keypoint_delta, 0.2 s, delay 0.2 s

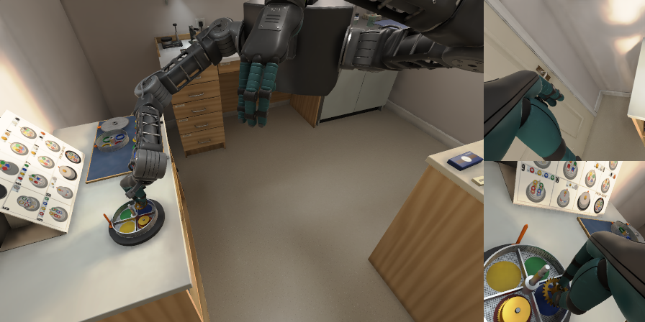R -355 609 501, -1 100 1, -88 -1 48, 2, tips 16 34 124, 16 58 125, 7 45 64, -10 43 57. L 23 199 378, 0 100 0, 42 0 91, 96, tips 15 12 123, 21 -106 124, 4 -106 125, -13 -107 122. Base. Camera 1537, -3 67 75, 100 4 0

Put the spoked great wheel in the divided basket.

R501527502495501503503501499t501504499i501495499m500499501r500499502 L500500500 B500500500
